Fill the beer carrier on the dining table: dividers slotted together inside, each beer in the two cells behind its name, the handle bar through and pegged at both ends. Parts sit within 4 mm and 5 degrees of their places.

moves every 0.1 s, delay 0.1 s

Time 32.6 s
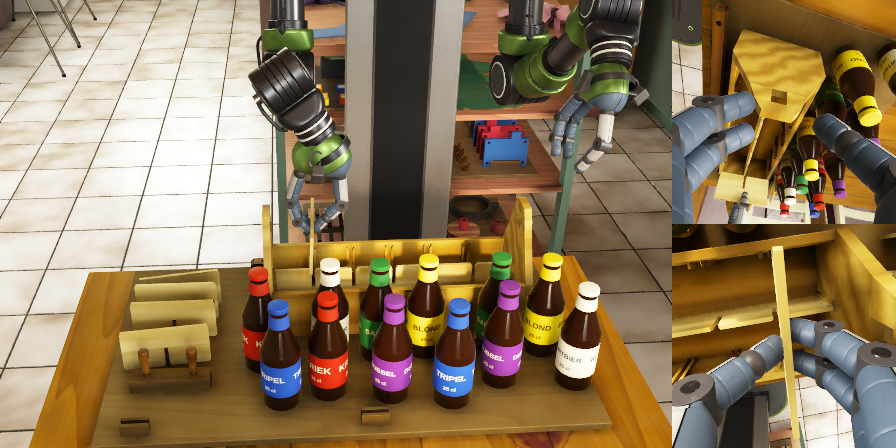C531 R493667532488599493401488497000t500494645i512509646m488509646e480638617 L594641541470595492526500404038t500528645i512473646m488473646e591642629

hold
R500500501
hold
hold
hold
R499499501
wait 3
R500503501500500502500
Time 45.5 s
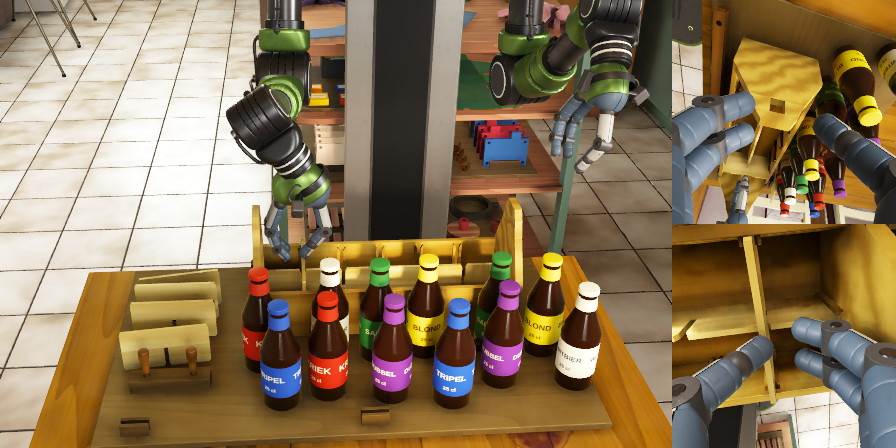C531 R485678532490599500401490495013t500484646i512514647m488514646e478638616 L594641541470595492526500404038t500528645i512473646m488473646e591642629

hold
R500500501t500501500
R499502501
R498505501
R499507501
R499510501
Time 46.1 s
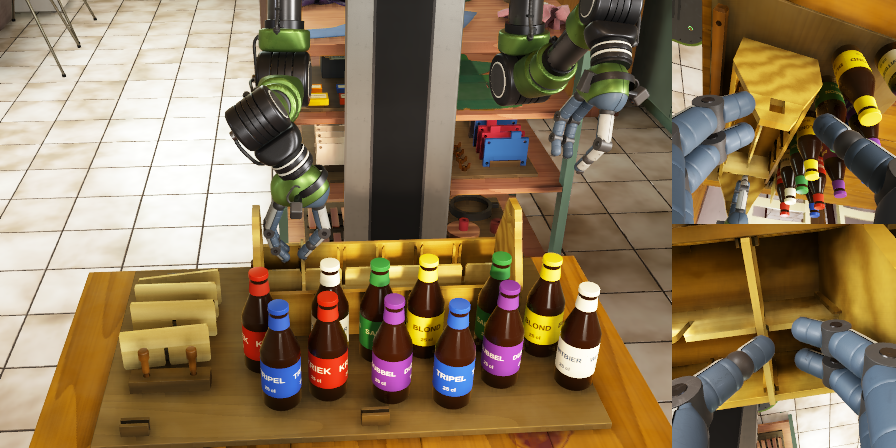C531 R485679532490599500401490495012t500485646i512514647m488514646e478638616 L594641541470595492526500404038t500528645i512473646m488473646e591642629

R500513501
R500515501
R500515501
R500510502
R499508502t500498500
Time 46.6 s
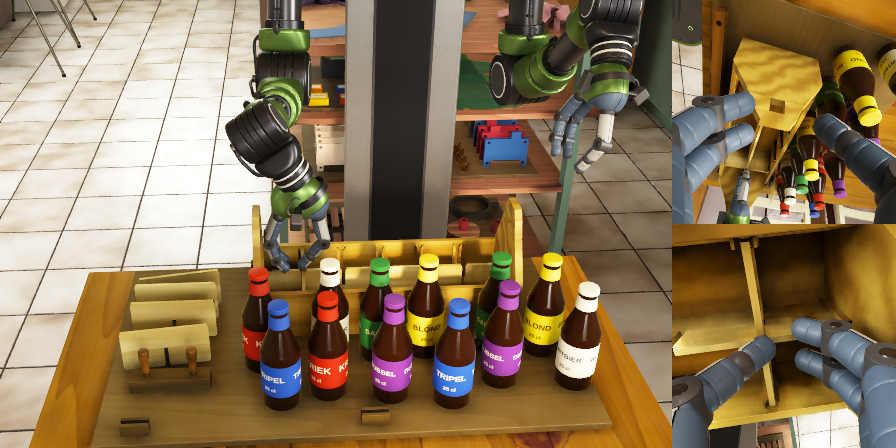C531 R485684532490599500401490495011t500486645i512514647m488514646e478638617 L594641541470595492526500404038t500528645i512473646m488473646e591642629

Rt500497501
hold
Rt500495502
R497505501t500489503i500506500m500505501
R498497501500504501500t500487503m500506500
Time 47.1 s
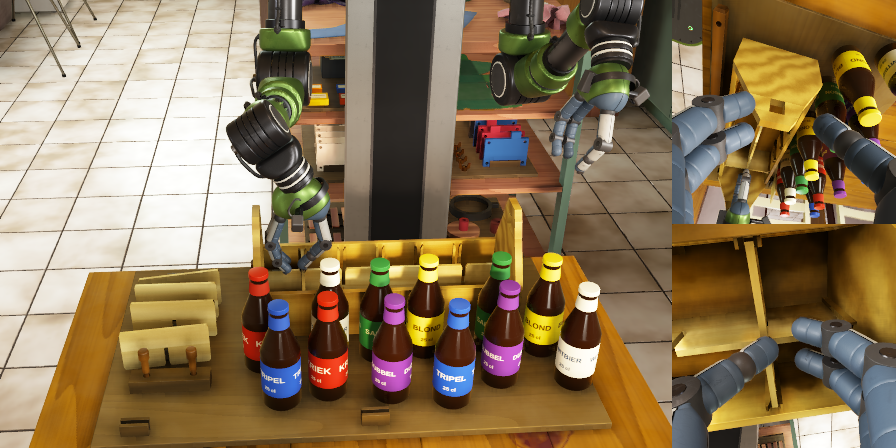C531 R485684532490600499401490495010t500487644i512514647m488514646e478638617 L594641541470595492526500404038t500528645i512473646m488473646e591642629

R498487501500508501500t500486503m500505500
R499470501500512500500t500488503
R500452501499514500500t500498500i500502500
R500441502499514499500t500504499
R499438502500514499500t500505499i500502500
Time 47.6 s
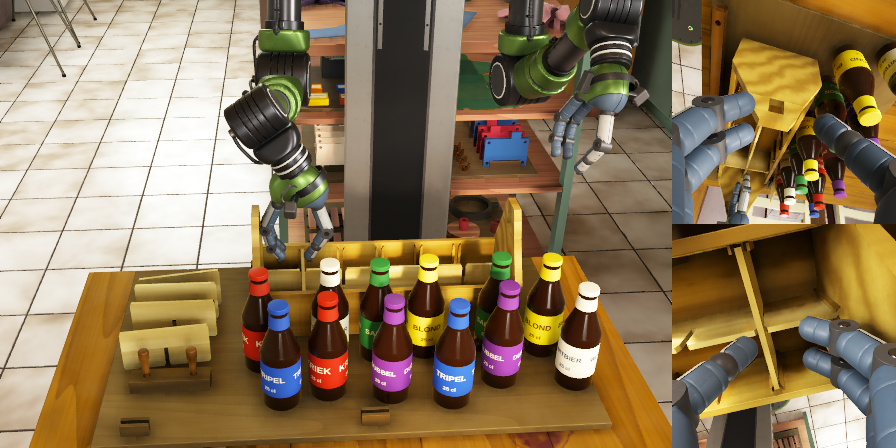C531 R485676532490599500401490507029t500473647i512519647m488520646e478638617 L594641541470595492526500404038t500528645i512473646m488473646e591642628

R498439501500513499500i500502500
R496444499500513500500i500501500
R493457498500514500500t500501500
R488470496499516499500i500499500
R482486495499517499500
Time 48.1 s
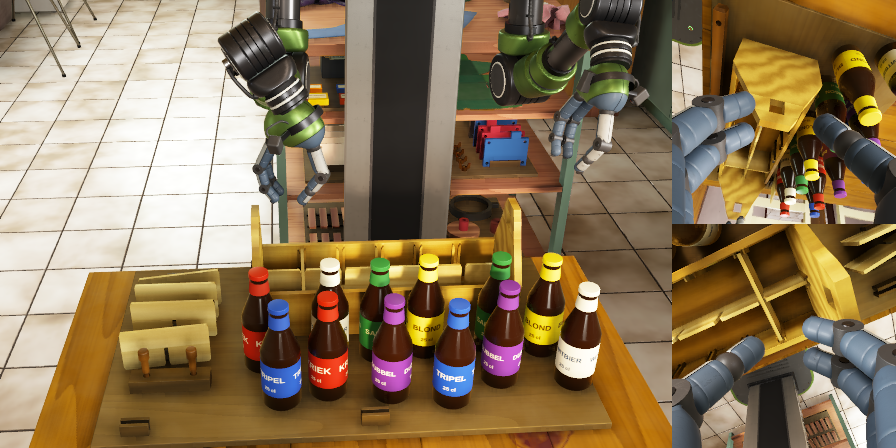C531 R484651532491600502404491527025t500478646i512521647m488520646e477636611 L594641541470595492526500404038t500528645i512473646m488473646e591642629

R478497493499518499500
R476508492499519499500
R475514491499519500500
R474517491498518500500
R474518491498517500500
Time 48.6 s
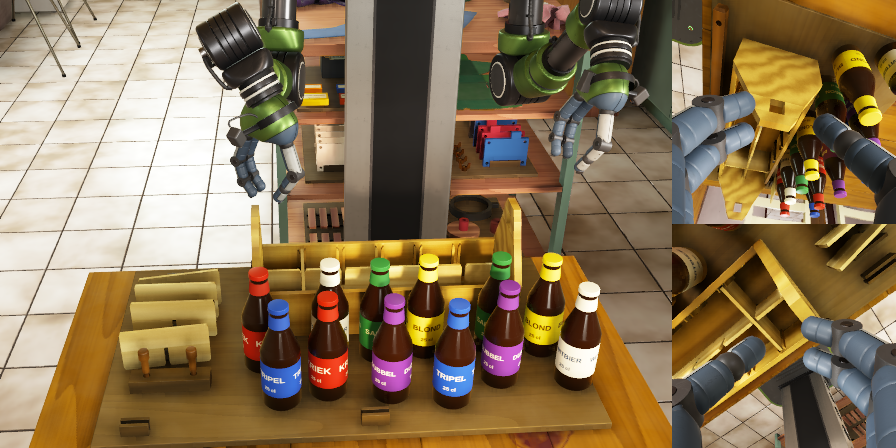C531 R475650529493600503415493553024t500479646i512520647m488520646e474636611 L594641541470595492526500404038t500528645i512473646m488473646e591642629

R474518491498517500500
R475519491498517500500
R475519492498517500500
R475519492498516500500
R474518492498516500500
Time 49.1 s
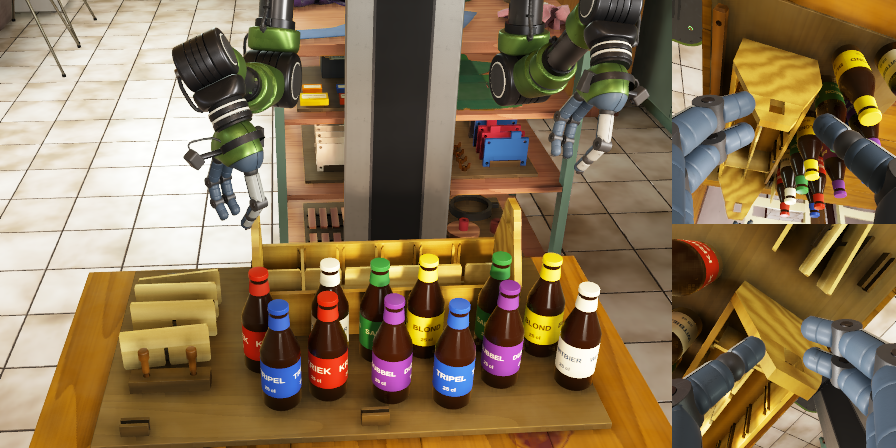C531 R463658524494600502432495573024t500479646i512520647m488520646e472636613 L594641541470595492526500404038t500528645i512473646m488473646e591642629

R474518491498516500500
R474518491498517500500
R475518491498517501500
R475518491498517501500
R475518491498518501500
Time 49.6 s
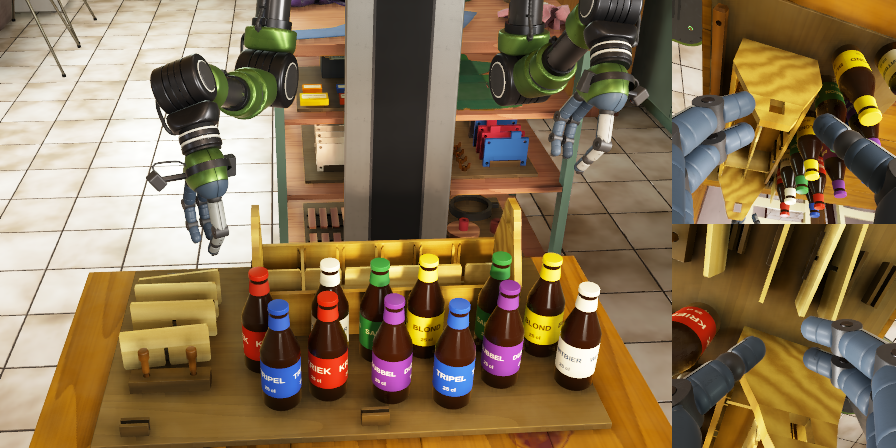C531 R452667520495600501453497588024t500479646i512520647m488520646e470636613 L594641541470595492526500404038t500528645i512473646m488473646e591642629

R475519491498518501500
R476521492498518501500
R477524492498518501500
R479526493498518501500
R484525495498515501500
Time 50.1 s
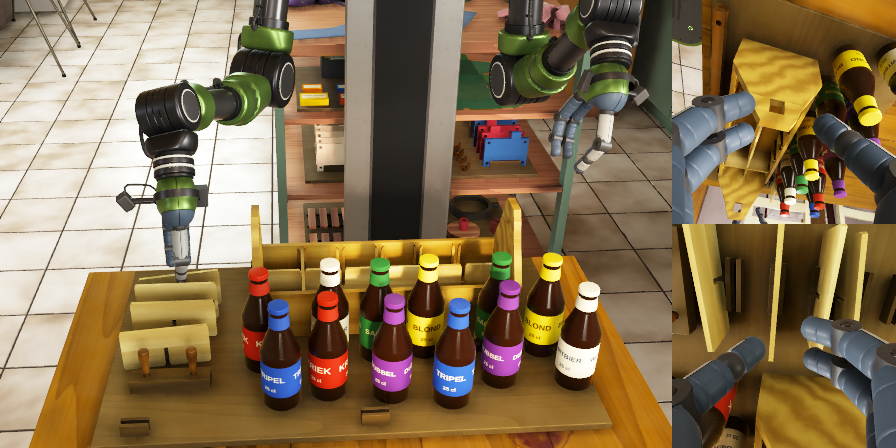C531 R441676516495600501478498598024t500479646i512520647m488520646e468636613 L594641541470595492526500404038t500528645i512473646m488473646e591642629

R490521497498511501500
R496514499499506501500
hold
hold
hold
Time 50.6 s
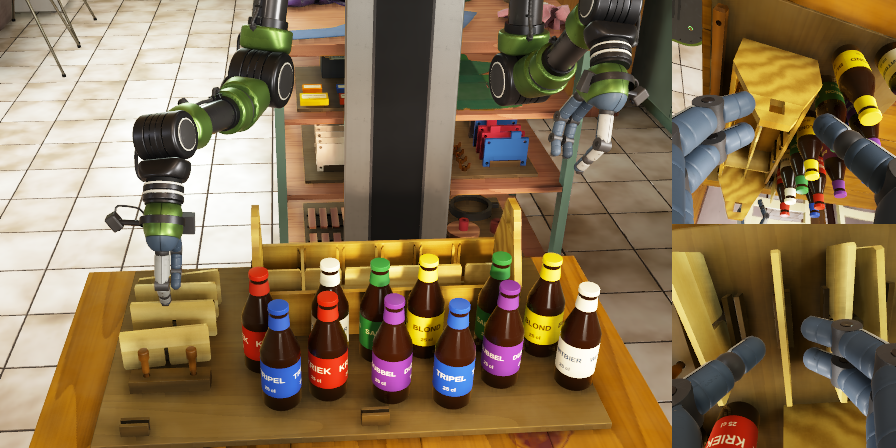C531 R436684514494600500494500600024t500479646i512520647m488520646e468636613 L594641541470595492526500404038t500528645i512473646m488473646e591642629

hold
hold
hold
R500498501
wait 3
R501508500t500505500i500496500m500496500
R501517500i500495500m500495500
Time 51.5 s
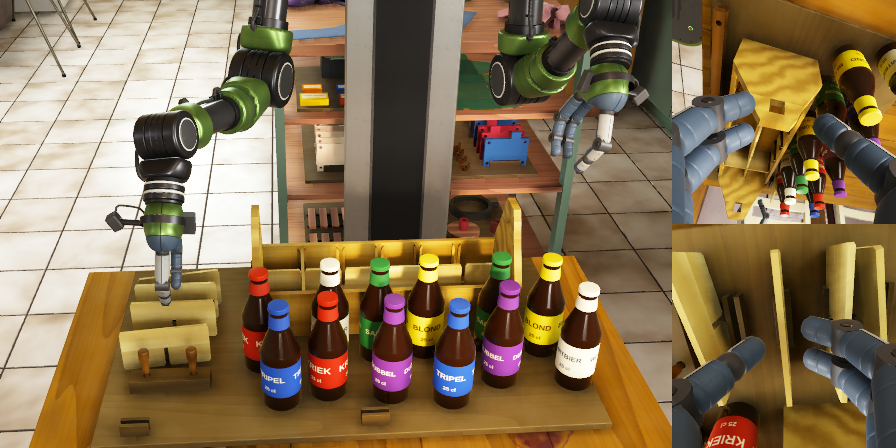C531 R436684514493600500494500600024t500479646i512520647m488520646e468636613 L594641541470595492526500404038t500528645i512473646m488473646e591642629

R501522500t500506500i500495500
R500520501t500506500i500495500m500495500
R500513501t500506500i500495500m500495500
Rt500506500i500495500m500495500
Rt500506500i500495500m500495500
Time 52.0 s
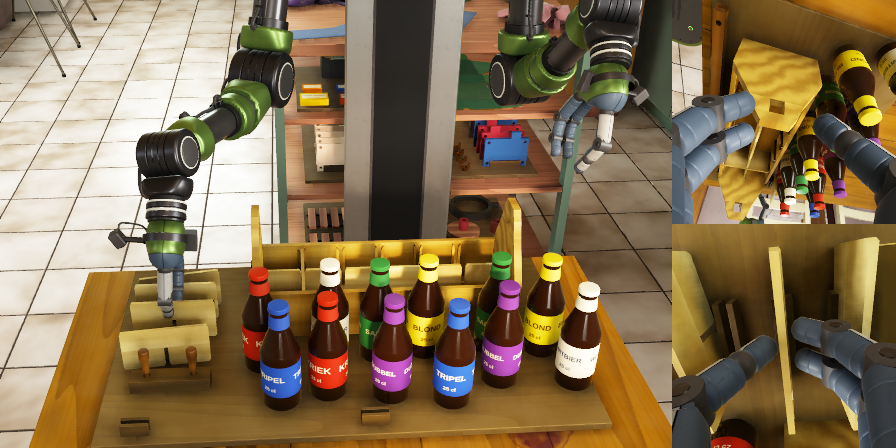C531 R437692514493600500494500600009t500487646i512513647m488513647e468636613 L594641541470595492526500404038t500528645i512473646m488473646e591642629

Rt500506500i500495500m500495500
Rt500501500i500499500m500498500
R501498501t500509495i500493497m500494497
R500490501t500517491i500487494m500488494
R500480501t500522487i500482491m500483492
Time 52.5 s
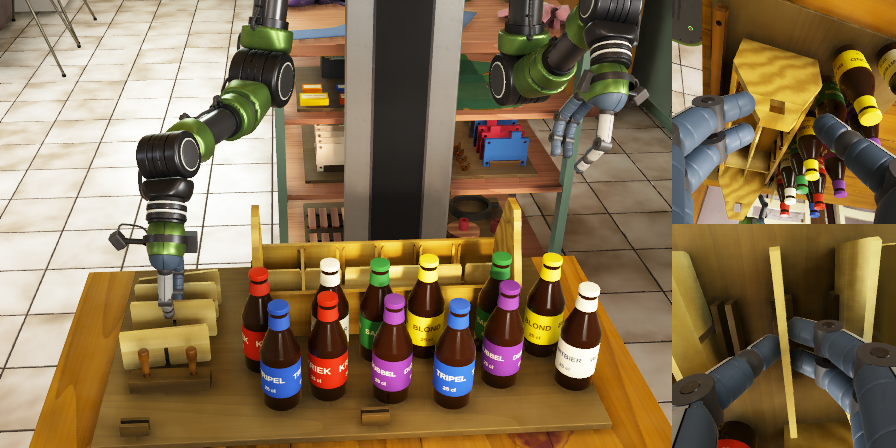C531 R437692514493600500494500600001t500491646i512510647m488510647e468636613 L594641541470595492526500404038t500528645i512473646m488473646e591642629

R500467501500497500500
R500457501500493500500m500483492
R500446500501487500500t500520489
R500438500501483500500
R500434501502480500500
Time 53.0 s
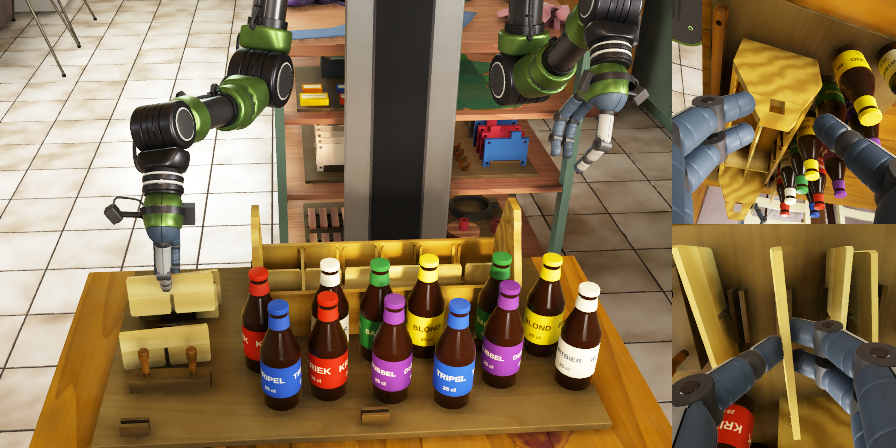C531 R437678514493600499486500599000t500493645i512509647m488509646e467635612 L594641541470595492526500404038t500528645i512473646m488473646e591642629

R501434502502479500500
R507438503502478500500
R513444504502478501500
R523454507502478501500
R531464509502478501500
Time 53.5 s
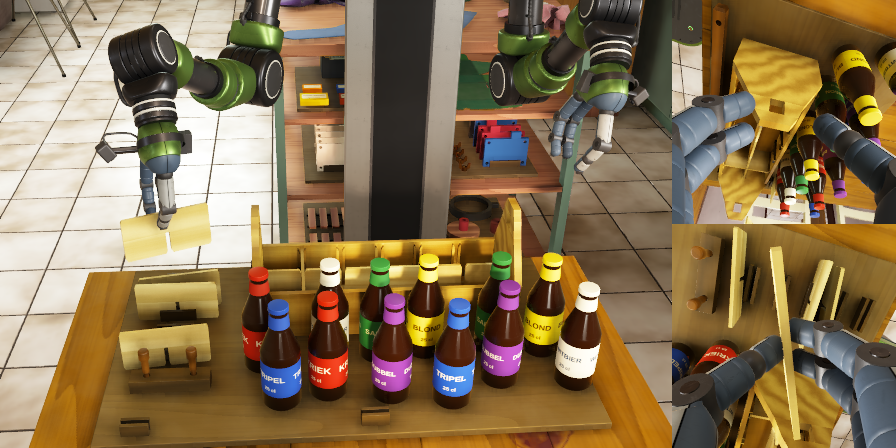C531 R438651514493600499456497590000t500493645i512509647m488509646e463631603 L594641541470595492526500404038t500528645i512473646m488473646e591642629

R541475512502478501500
R549484514502478500500
R557493517502478500500
R561500518501479501500
R564503519501479501500
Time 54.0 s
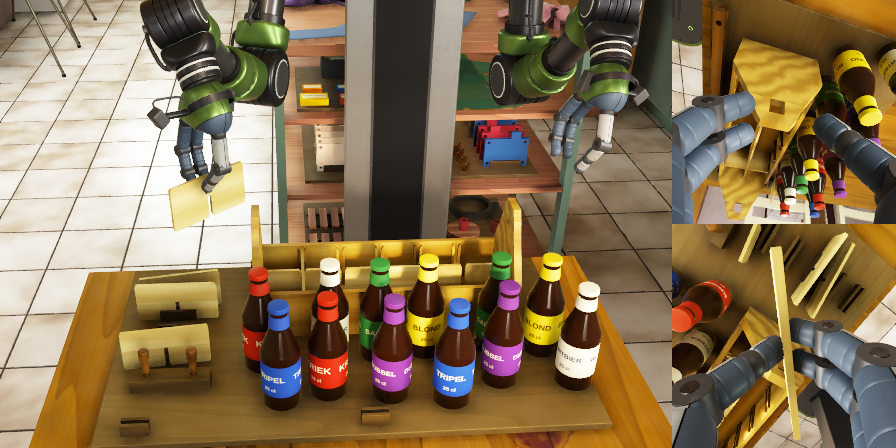C531 R457640519491600499429494570000t500493645i512509647m488509646e468631601 L594641541470595492526500404038t500528645i512473646m488473646e591642629

R564505519501479501500
R564506518501479501500
R562508518501479501500
R558513516501479501500
R552520515501478500500
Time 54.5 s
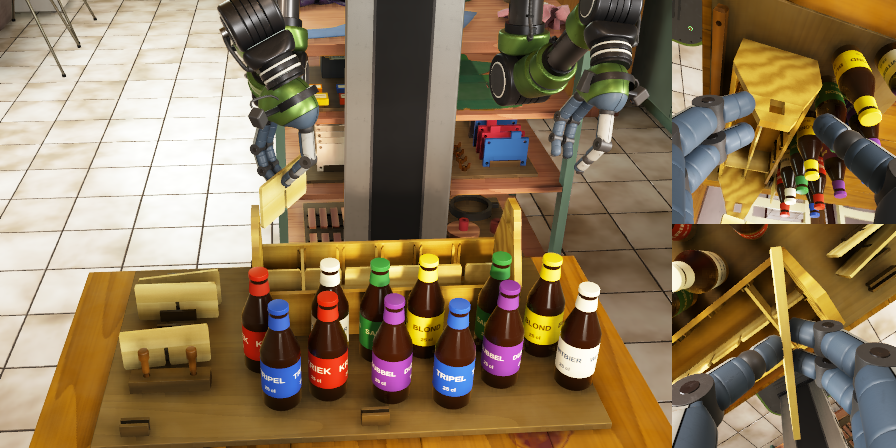C531 R485642526489599497410491544000t500493645i512509647m488509646e478634607 L594641541470595492526500404038t500528645i512473646m488473646e591642629

R543529513501478500500
R534537511500478501500
R524544508500479501500
R516547506500480501500
R508542504500484501500
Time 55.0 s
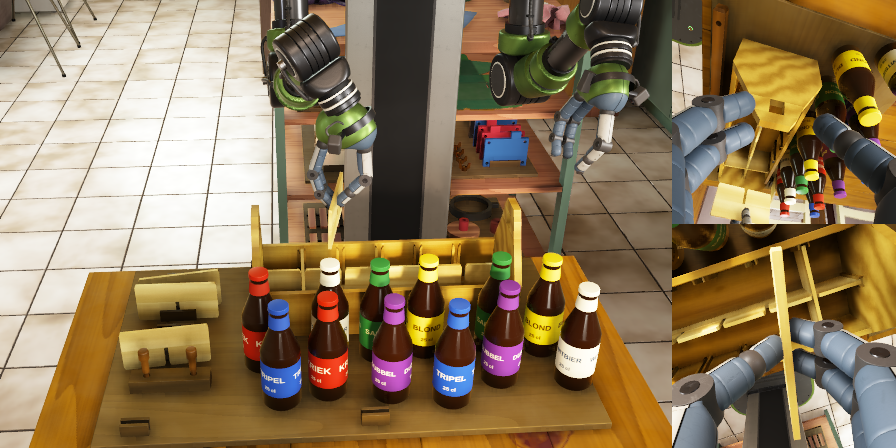C531 R503656531488599494401489512000t500493645i512509647m488509646e483637613 L594641541470595492526500404038t500528645i512473646m488473646e591642629

R503532502500489500500
R500518501500494500500t500519490i500482491
R500507501
hold
hold
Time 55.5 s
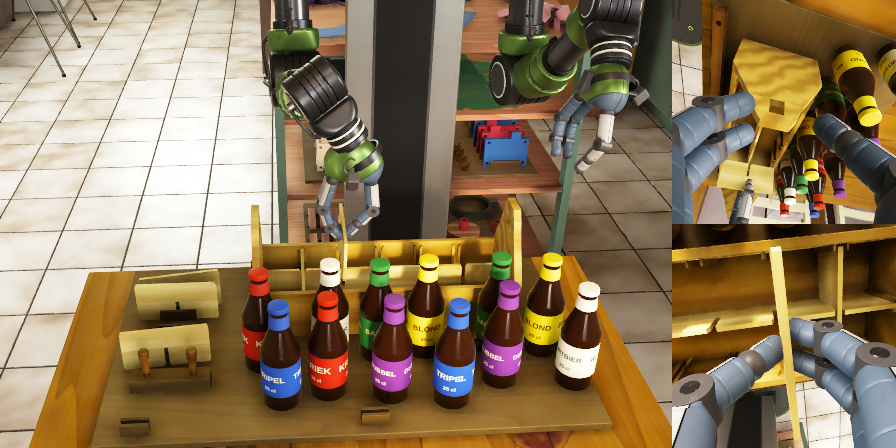C531 R505669532489599493401488496000t500493645i512509646m488509646e483638617 L594641541470595492526500404038t500528645i512473646m488473646e591642629

hold
R499503501500500498500
R499507501500501496500
R499510501
R499511501
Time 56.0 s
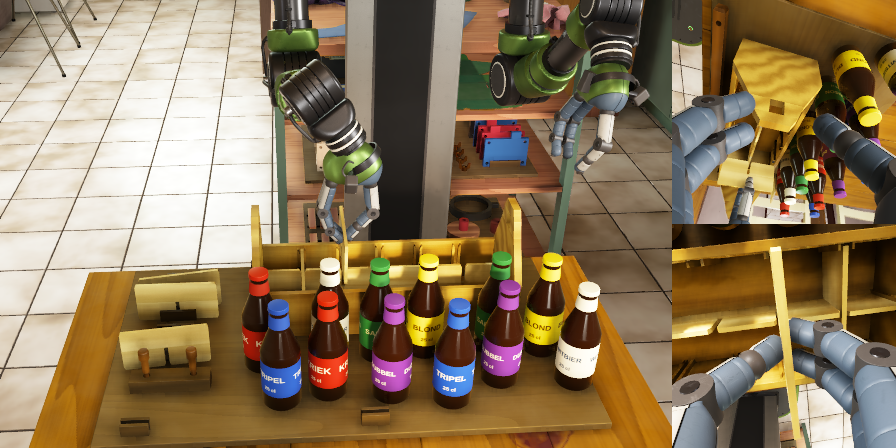C531 R505670532491599493400491496000t500493645i512509646m488509646e483638617 L594641541470595492526500404038t500528645i512473646m488473646e591642629

R499516501
R500521501
R500526501
R500527501
R500521501
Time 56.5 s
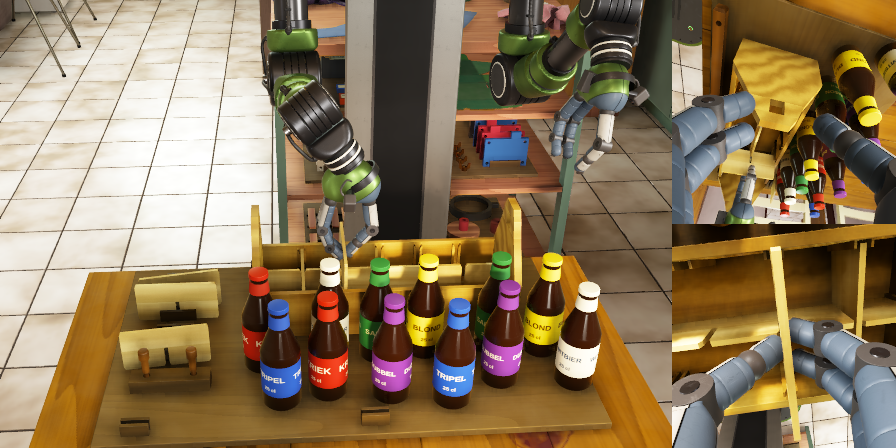C531 R505679532492599493400492496000t500493645i512509646m488509646e483639619 L594641541470595492526500404038t500528645i512473646m488473646e591642629

R499513501m500482491
hold
hold
R500500501
hold
hold
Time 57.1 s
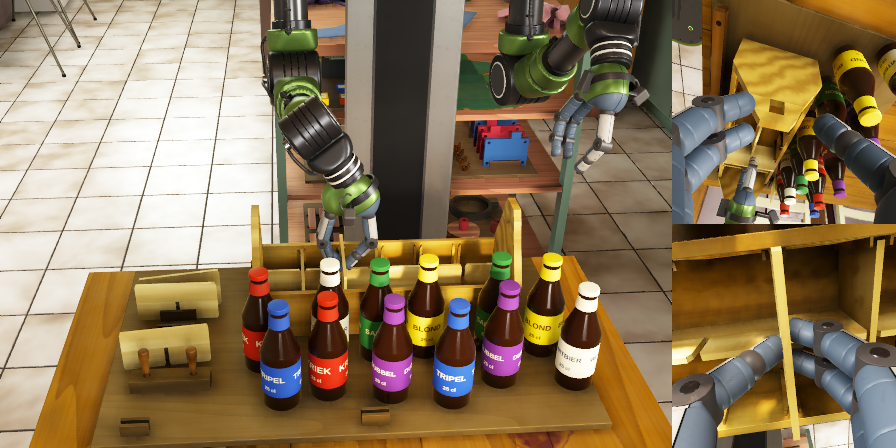C531 R505684532492599493400492496000t500493645i512509646m488509646e482639620 L594641541470595492526500404038t500528645i512473646m488473646e591642629

R499498501t500510496i500490496m500491496
R498497501t500499500i500499500m500499500
R498496501t500499500i500502500m500501500
R498495501t500498500i500503500m500503500
R498491502501500500500t500497499i500504499m500504499
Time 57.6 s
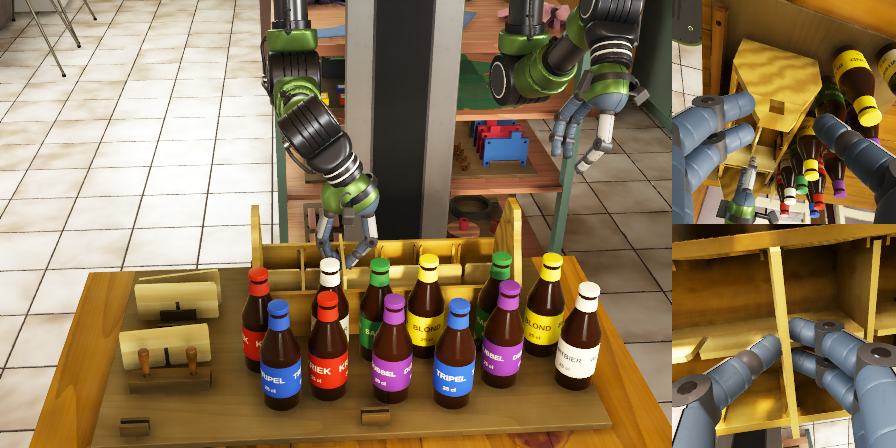C531 R505683532492599493400492496003t500491646i512511647m488511647e482639620 L594641541470595492526500404038t500528645i512473646m488473646e591642629

R499486502502500501500
R498482503504499502500t500498499i500502500m500501500
R496482503504499502500t500498500
R492488503504499502500t500498501m500500501
R489497503
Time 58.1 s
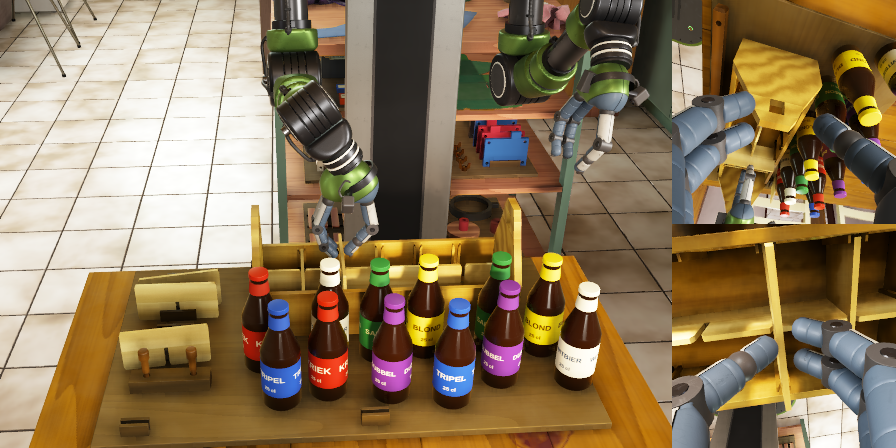C531 R504677533490599497401490495010t500487645i512514646m488513646e483638618 L594641541470595492526500404038t500528645i512473646m488473646e591642629

R491501502502500501500t500498500
Rt500499500
R498500501
hold
hold
R499504501
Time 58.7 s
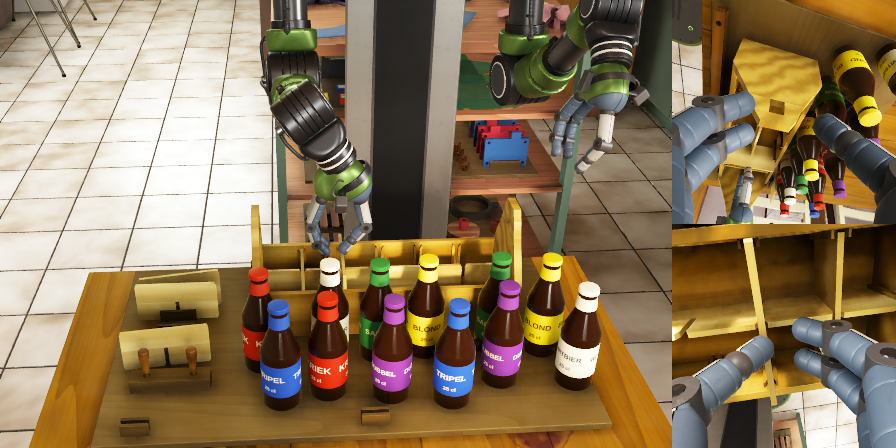C531 R501677533489599499401489495012t500484645i512514647m488514647e482638617 L594641541470595492526500404038t500528645i512473646m488473646e591642629

R498509501
R498514501
R498517501
R499519501t500502500
R499519501
